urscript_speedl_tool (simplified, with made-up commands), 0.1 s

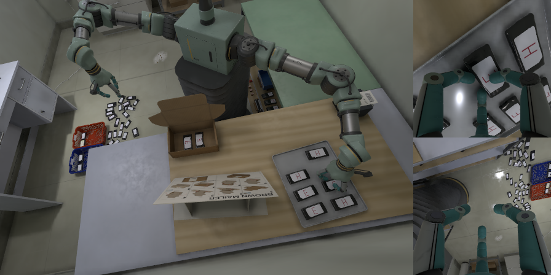R -567 726 623, 0 100 0, -82 0 57, 50, tips 0 -33 147, 28 16 147, -29 16 147. L 437 929 189, 4 98 -20, 20 -20 -96, 29, tips 0 23 132, 19 -11 132, -19 -11 133. Base. Camera 1785, -12 90 42, 99 13 0

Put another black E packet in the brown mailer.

right: speedl(in_tool([0.000, 0.000, 0.000, 0.00, 0.00, 0.00]), a=5)
right: rq_move(165)
right: set_thumb([0.000, 0.000, 0.000])
right: set_index([0.000, 0.000, 0.000])
right: set_middle([0.000, 0.000, 0.000])
left: speedl(in_tool([0.002, 0.000, 0.004, 0.00, 0.00, 0.00]), a=5)
left: rq_move(217)
left: set_thumb([0.000, -0.019, 0.001])
left: set_index([-0.012, 0.010, 0.000])
left: set_middle([0.011, 0.009, 0.001])
set_base([0.000, 0.000, 0.00])
